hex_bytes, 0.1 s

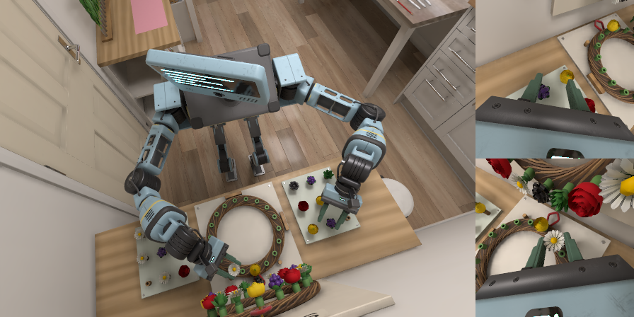R -91 813 -11, 62 70 -34, -47 0 -88, 35. L 229 815 133, -30 72 -63, -90 0 43, 48. Base. Camera 910, -9 90 42, 100 10 0

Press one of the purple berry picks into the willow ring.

8167F286C800800800FFF7B77BF80F7D780582B911800800800
